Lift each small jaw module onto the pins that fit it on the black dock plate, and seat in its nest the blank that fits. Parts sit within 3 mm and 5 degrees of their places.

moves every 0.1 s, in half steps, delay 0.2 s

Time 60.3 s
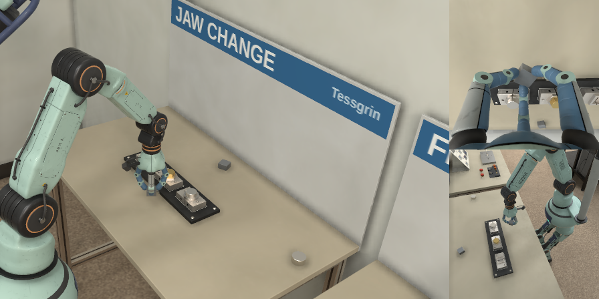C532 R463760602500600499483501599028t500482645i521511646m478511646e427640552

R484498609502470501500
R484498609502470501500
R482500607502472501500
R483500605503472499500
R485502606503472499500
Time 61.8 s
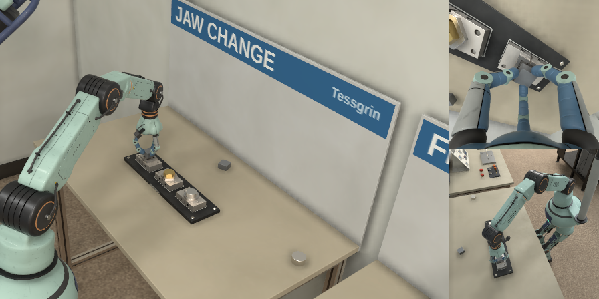C532 R454767664499600500437499578028t500482645i521511646m478511646e427673588

hold
R500500496503500499500
R500502494t500506497m518495493
R501504496
R501504498
R500506500
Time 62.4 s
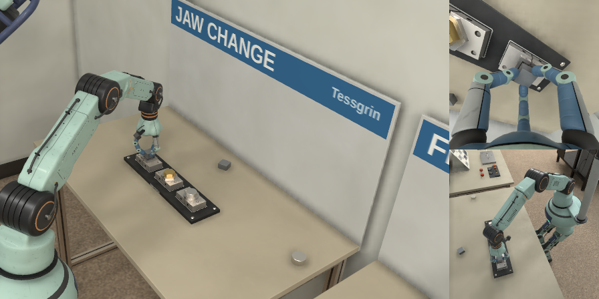C532 R454767663499600501437498578028t500482645i521511646m478511646e428672587

R500506500
R500508500
R500508500i482495492
R500506500
R500504500
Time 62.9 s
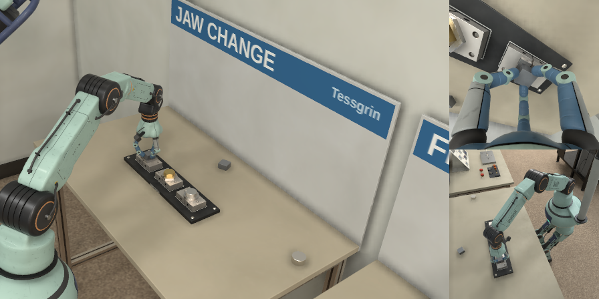C532 R454769663499600501437499578028t500482645i521511646m479511646e428673587

Rm518495492
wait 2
Rt500503499i491497497m509497497
Rt500501500i499500500m500500501
Rt500498500i502501500m498501500
R500500500t500496500i503502500m497502500
Rt500491500i505504499m495504499
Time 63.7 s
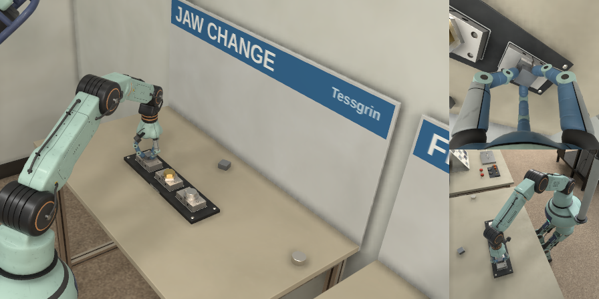C532 R454770663499600501437498578031t500481645i522512646m477512647e428673587

Rt500490501i506504500m494505500
Ri503502500m498502500
R500486500t500496501i501501501
R500468500t500495501i502502501m498501501
R498440499t500484500i513508500m488508500
